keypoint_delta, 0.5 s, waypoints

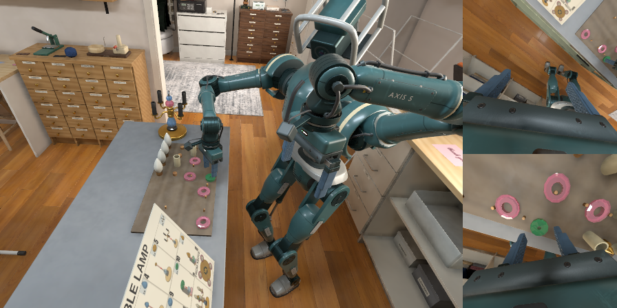R -47 701 784, 0 100 0, -53 0 85, 54. L 170 362 406, 0 100 0, -40 0 92, 110. Base. Camera 763, 3 62 79, 100 -5 0

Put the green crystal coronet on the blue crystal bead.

R501540499 L500500500 B500500500
